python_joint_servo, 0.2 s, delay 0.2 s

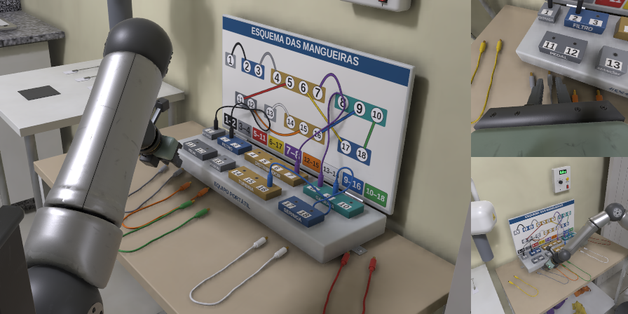R joints 12 49 24 90 -97 33 -76, 763 -15 49, 65 -28 -70, -40 -92 0, 23. Torso joints 457. Base. Camera -427 -232 639, 90 5 -43, 6 -100 1
arm.servo_j([0.206, 0.862, 0.427, 1.563, -1.689, 0.570, -1.321])
arm.gripper.move(0.023)
torso.move(0.457)
base.move(0.000, 0.000, 0.000)

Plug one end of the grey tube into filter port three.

arm.servo_j([0.190, 0.936, 0.398, 1.508, -1.745, 0.552, -1.278])
